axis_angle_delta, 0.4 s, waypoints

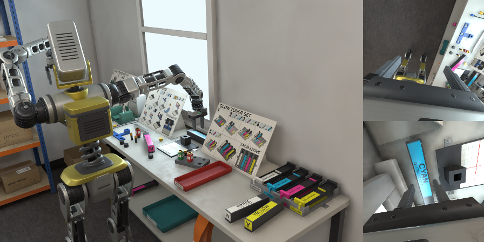R 100 -721 91, 0 0 -100, 2 100 0, 47. L 399 -51 471, 0 0 -100, 0 -100 0, 110. Base. Camera -1467 479 901, 77 -53 -36, -58 -81 -6

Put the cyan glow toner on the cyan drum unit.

right position: 0.1 -0.1 -6.0
left position: 0.0 0.0 0.0
